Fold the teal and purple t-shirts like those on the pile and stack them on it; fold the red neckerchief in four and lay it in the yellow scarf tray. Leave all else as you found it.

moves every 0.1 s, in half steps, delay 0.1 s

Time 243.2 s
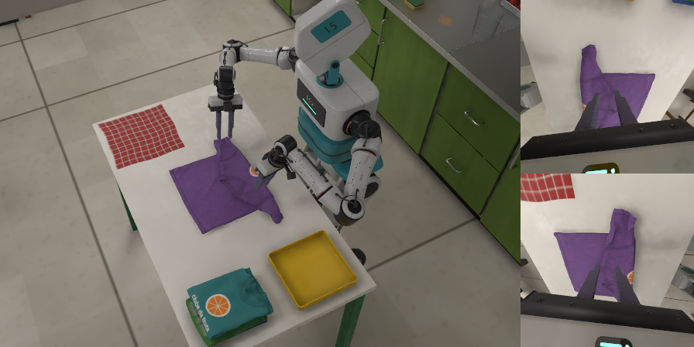C550 R463900634494595468595516528035e469864725 L499898572470595511427485433034e570863518

R494534471523506495500 L469538520493494479500
R493538475523506495500 L473542518493494479500
R495542477523504497500 L477544517493494477500e443488534
R497544481523504497500e494492443 L480546513493494479500e451482530
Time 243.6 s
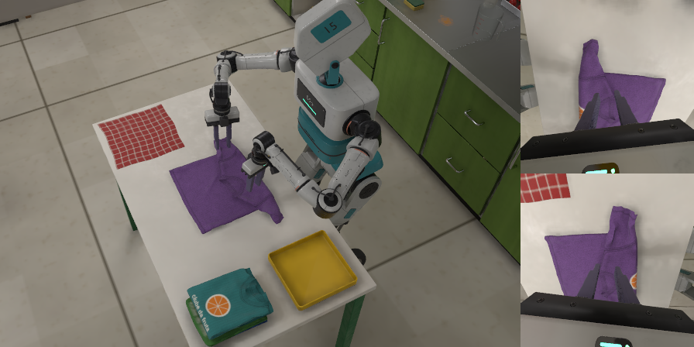C550 R461907627497599486596506526035e465864708 L492907576487599505429494430034e554864526

R498546486517504496500e496486459 L482550512494494485500e464498527
R498548488510504497500e500500474 L484554510495496491500
R500556488e503516482 L487558508499498496500
R499558490 L489558507
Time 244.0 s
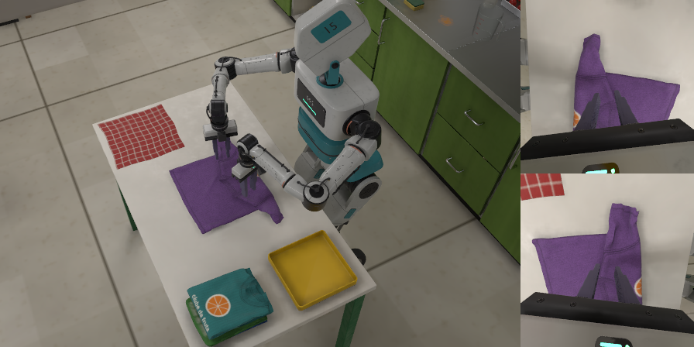C550 R460917624500600500597500524035e464863698 L488918579500600499431500427034e545863532

R501548494 L493546505
R501534496 L495532503
R500516498 L498518502
R500504500
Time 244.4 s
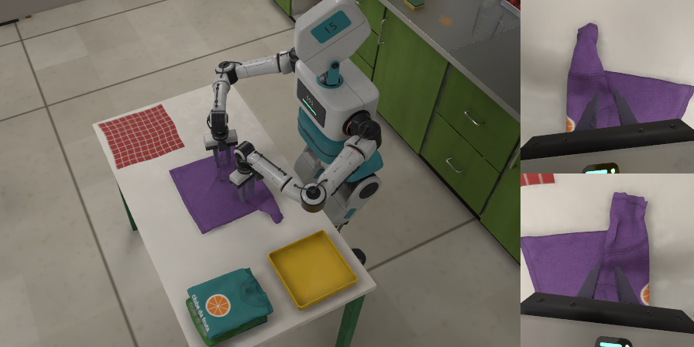C550 R460928622500600500597500524035e465868697 L486928580501600500432500427034e545868534

hold
hold
R502508500 L500508500
R504518501 L502516502
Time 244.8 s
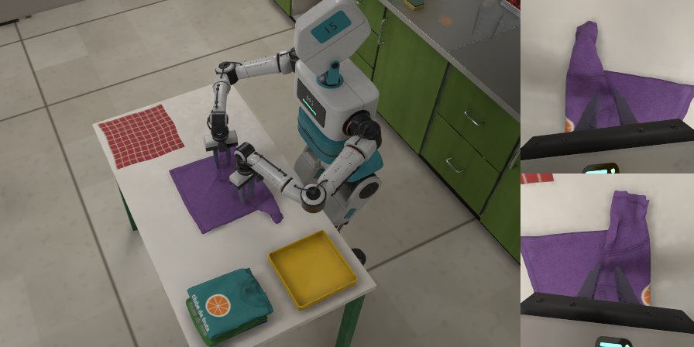C550 R460929622500600500597500524035e465868697 L486929580500600500431500427034e545868534

R504522501 L502520502
R502518500 L501518504
R502510500 L502510502
R502504500500500500497
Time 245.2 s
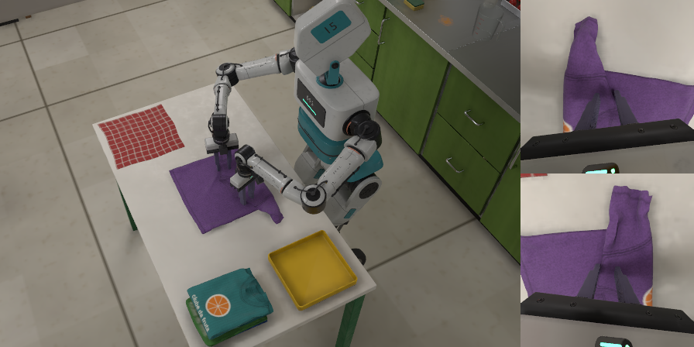C550 R461933622500600500597500524035e465870697 L486933581500600500431500427034e545870534

R502502500500500500496 L500500500500500500497
R500502500500500500509
hold
L500500500500500500509
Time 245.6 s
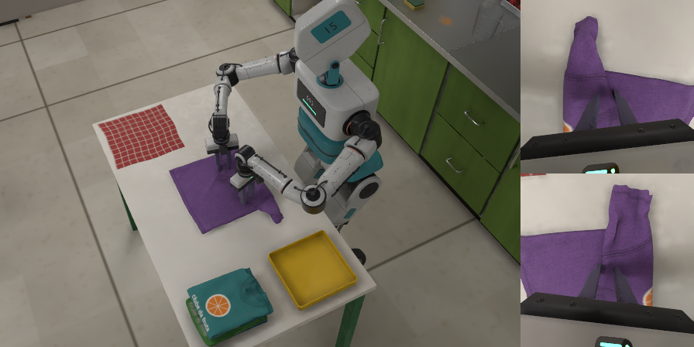C550 R461933622500600500597500524031e465870697 L486933581500600500431500427031e545870534

hold
R500500500
hold
hold
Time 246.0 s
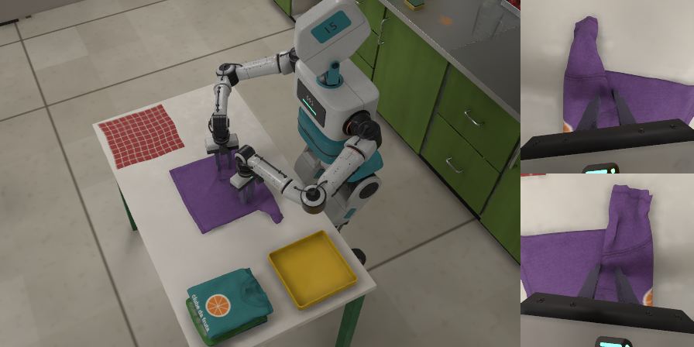C550 R461933622500600500597500524034e465870697 L486933581500600500431500427033e545870534

hold
hold
R500500502502500500496 L500502500500500500496
R500500502502500500490 L500502498500500500490
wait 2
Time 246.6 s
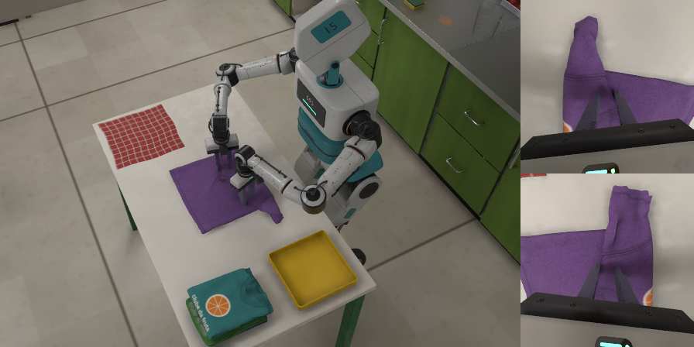C550 R461933622500600500597500524034e465870697 L486933581500600500431500427033e545870534

hold
R498500500500500500495 L500500500500498500495
hold
hold
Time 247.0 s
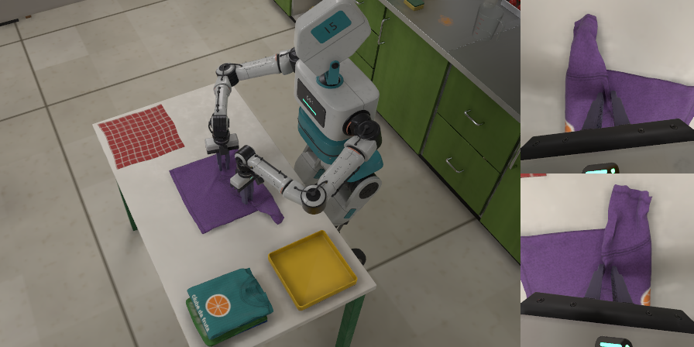C550 R461933623500600501597500524019e465870697 L486933580500600500432500427018e545870534

R500502500500500500495 L500500500500500500495
hold
R500500500500500500493 L500500500500502500493
R500500500500500500493 L500502500500502500493
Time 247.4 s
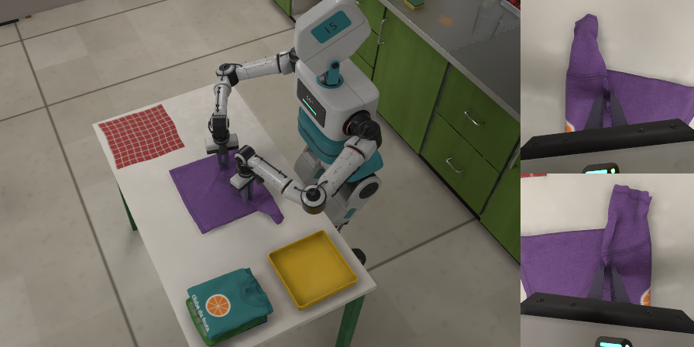C550 R461933622500600501597500524014e465870697 L486933580500600500432500427014e545871534

R500500500500500500495 L500502500500500500495
hold
hold
hold
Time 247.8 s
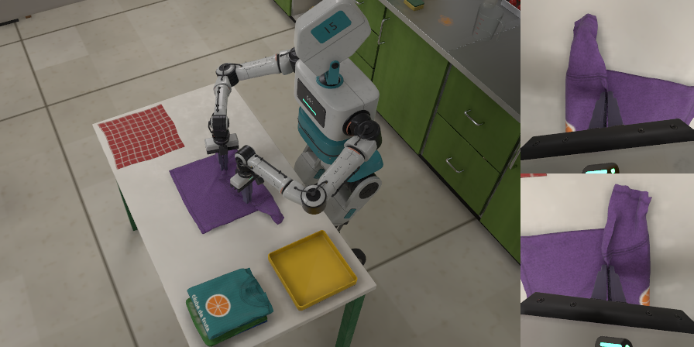C550 R461933622500600501597500524005e465870697 L486933580500600500432500427003e545871534

hold
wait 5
R502494502 L502492502
R506484503 L504482503
R510474503498500502500 L507474505500500502500
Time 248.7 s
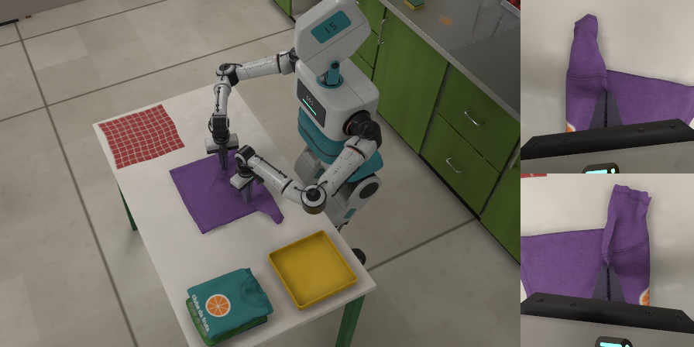C550 R461933623500600501597500524003e465870697 L487933581500600500432500427002e545870534

R512470504495500503500 L509472505497500504500
R511470506495498507500 L511472506497500508500
R513470508497500510500 L513472506495500509500
R517472508497500510500 L515472508494500511500
